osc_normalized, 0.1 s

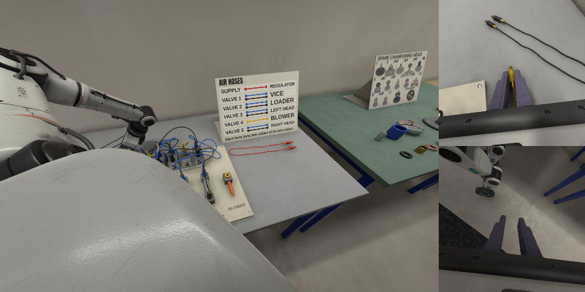R 270 -462 195, 0 34 -94, 100 0 0, 27. L 113 686 17, -59 40 -71, 56 83 0, 13. Base. Head 45 45. Camera 127 57 511, 50 50 -71, 71 -71 0

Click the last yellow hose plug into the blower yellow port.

[0.000, 0.000, 0.000, 0.000, 0.000, 0.000, 0.58, 0.001, 0.000, 0.047, 0.000, 0.000, 0.000, 1.00, 0.000, 0.000, 0.000, 0.000, 0.000]
